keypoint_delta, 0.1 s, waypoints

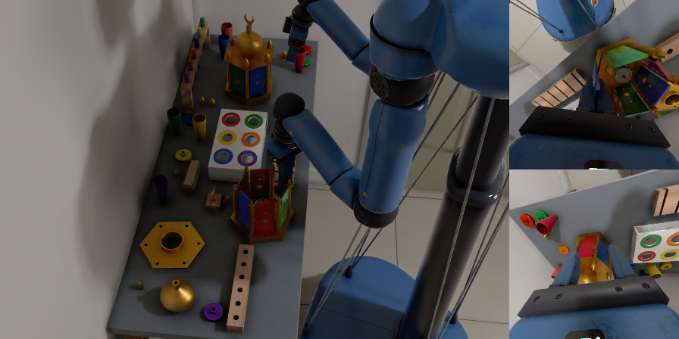R 111 1191 1599, -18 97 17, -14 14 -98, 54. L 80 1253 1157, 0 100 0, -80 0 -61, 8. Base. Camera 1404, 0 73 68, 100 0 0

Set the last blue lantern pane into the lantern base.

R500500500 L488523490506499505494500496 B500500500
